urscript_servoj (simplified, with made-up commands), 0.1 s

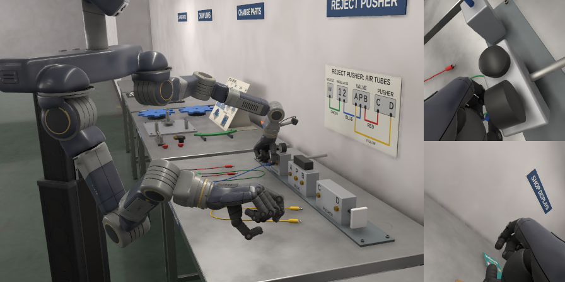R joints -7 26 36 104 33 -68 -53, 589 -282 228, 62 1 -79, 75 31 59, 14, tips 17 26 106, 17 67 107, 6 44 75, -10 40 66, -22 39 59. L joints 79 83 -112 50 83 -78 111, 347 647 45, 19 -28 -94, 69 -64 34, 0, tips 15 -36 105, 19 -57 108, 6 -45 63, -10 -43 56, -22 -42 51. Torso joints 652. Base. Camera 802 -1098 631, -36 90 -25, 93 36 -4
right: servoj([-0.1197, 0.4478, 0.6329, 1.8163, 0.5733, -1.1859, -0.9309])
right: rq_move(217)
right: set_thumb([0.017, 0.026, 0.106])
right: set_index([0.017, 0.067, 0.107])
right: set_middle([0.006, 0.044, 0.075])
right: set_ring([-0.010, 0.040, 0.066])
right: set_little([-0.022, 0.039, 0.059])
left: servoj([1.3738, 1.4401, -1.9513, 0.8768, 1.4429, -1.3598, 1.9322])
left: rq_move(255)
left: set_thumb([0.015, -0.036, 0.105])
left: set_index([0.019, -0.057, 0.108])
left: set_middle([0.006, -0.045, 0.063])
left: set_ring([-0.010, -0.043, 0.056])
left: set_little([-0.022, -0.042, 0.051])
set_torso([0.652])
set_base([0.000, 0.000, 0.0000])

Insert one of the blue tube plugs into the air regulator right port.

right: servoj([-0.1220, 0.4513, 0.6305, 1.8096, 0.5677, -1.1816, -0.9301])
right: set_index([0.017, 0.068, 0.107])
right: set_little([-0.021, 0.039, 0.060])
left: servoj([1.2819, 1.4174, -1.9308, 0.7137, 1.4740, -1.4172, 1.9137])
left: set_thumb([0.022, -0.059, 0.091])
left: set_index([0.025, -0.034, 0.088])
left: set_ring([-0.011, -0.043, 0.056])
left: set_little([-0.021, -0.041, 0.052])
set_base([0.000, 0.000, 0.0003])
